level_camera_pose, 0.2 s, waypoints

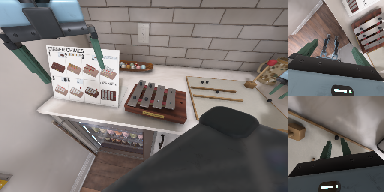R 742 373 385, 0 100 1, 50 1 -87, 30. L -166 120 211, 0 100 0, 86 0 51, 110. Base. Camera 438, 0 71 71, 100 0 0
R686593346500600501550501413030 L458530303500600500586500551110 B500500500

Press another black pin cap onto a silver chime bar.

R685598346500600501550501413030
